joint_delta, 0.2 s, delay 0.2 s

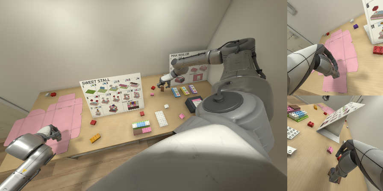R joints 46 81 -80 84 144 -36 -84, 524 -511 71, 0 4 -100, 53 84 3, 26, tips 15 21 122, 17 80 123, 7 47 80, -11 43 71. L joints 16 57 -48 122 14 -71 72, 538 302 102, -1 -1 -100, -99 -13 1, 0, tips 18 -43 122, 21 -56 124, 7 -47 73, -11 -45 65. Torso joints 822. Base. Head -33 52. Camera 118 -41 733, 51 -33 -79, -54 -84 0

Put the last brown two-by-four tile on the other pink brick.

R460454559402481508546499t500500499i500500500m500500500r501500500 L499499499500496499501500t500498499i500502499m500500499r500500499 T501 B500500500 E501500
